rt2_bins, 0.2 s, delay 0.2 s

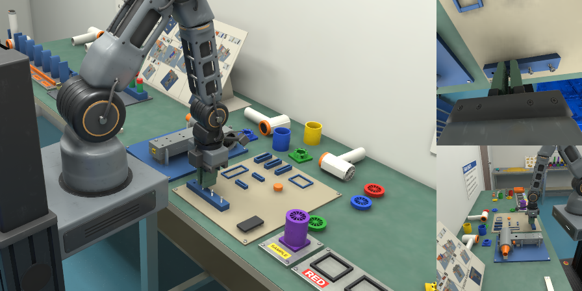R 338 -67 38, 0 0 -100, -11 -99 0, 8. Base. Camera -519 -899 787, 64 60 -48, 70 -72 4

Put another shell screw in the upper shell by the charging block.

0 129 129 152 128 128 128 241 128 128 128
